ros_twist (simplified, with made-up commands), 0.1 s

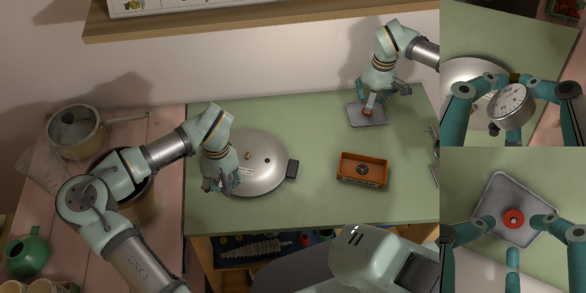R 596 -395 60, 0 0 -100, 22 97 0, 47, tips 0 -32 146, 27 16 147, -27 16 146. L 459 114 122, 0 0 -100, -42 91 1, 15, tips 0 17 146, 13 -6 146, -14 -6 146. Base. Camera -18 187 962, 57 -10 -82, -31 -95 -10

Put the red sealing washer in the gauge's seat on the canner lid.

right_twist: {linear: {x: 0.002, y: 0.000, z: -0.021}, angular: {x: 0.00, y: 0.00, z: 0.00}}
right_gripper: {position: 0.047}
right_thumb: {thumb_x: 0.000, thumb_y: 0.000, thumb_z: 0.000}
right_index: {index_x: 0.000, index_y: 0.000, index_z: 0.000}
right_middle: {middle_x: 0.000, middle_y: 0.000, middle_z: 0.000}
left_twist: {linear: {x: 0.000, y: 0.000, z: 0.000}, angular: {x: 0.00, y: 0.00, z: 0.00}}
left_gripper: {position: 0.000}
left_thumb: {thumb_x: 0.000, thumb_y: 0.000, thumb_z: 0.000}
left_index: {index_x: 0.000, index_y: 0.000, index_z: 0.000}
left_middle: {middle_x: 0.000, middle_y: 0.000, middle_z: 0.000}
cmd_vel: {linear: {x: 0.000, y: 0.000}, angular: {z: 0.00}}
